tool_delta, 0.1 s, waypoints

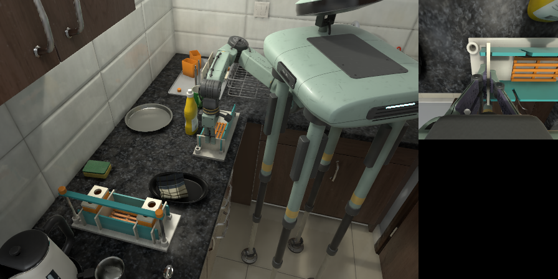R 6 833 967, 0 100 0, 27 0 96, 4. Base. Camera 907, 0 65 76, 100 0 0

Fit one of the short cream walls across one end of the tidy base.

R500500501500501500510 B500500500
